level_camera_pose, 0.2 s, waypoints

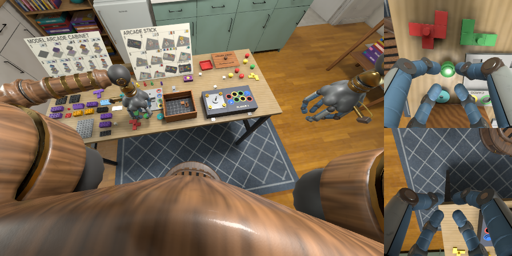R 556 522 306, 0 100 0, -77 0 63, 30, tips 0 -25 178, 25 0 179, 0 25 179, -24 0 178. L -292 660 400, 0 100 0, -84 0 54, 42, tips 0 31 179, 31 0 179, 0 -31 179, -31 0 179. Base. Camera 1521, -1 91 41, 100 1 0
R639630327500600500423500563030t500500500i500500500m500500500r500500500 L427665350500600500416500554042t500500500i500500500m500500500r500500500 B500500500

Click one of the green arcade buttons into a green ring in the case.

R639631327500600500423500563030 L427670350500600500416500554041t500499500i499500500m500501500
